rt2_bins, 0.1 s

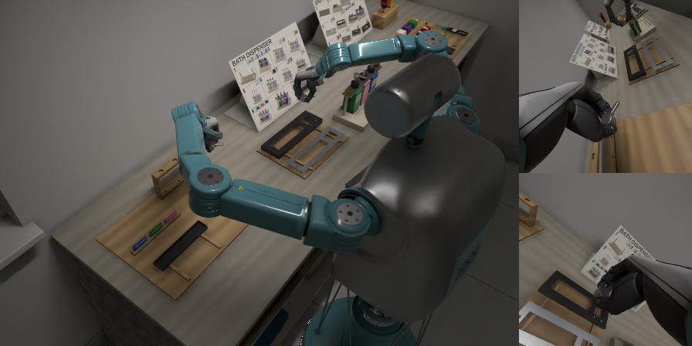R 567 -209 243, 0 0 -100, 100 0 0, 14, tips 15 33 124, 24 62 125, 6 62 125. L 618 172 223, 0 0 -100, -54 84 0, 14, tips 15 -33 124, 24 -62 125, 6 -62 125. Base. Camera -211 770 1139, 50 -49 -72, -70 -72 1

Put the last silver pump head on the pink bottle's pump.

0 128 128 128 128 128 128 254 128 128 128 128 128 128 128 128 128 128 128 128 128 128 128 255 128 128 128 128 128 128 128 128 128 129 113 125
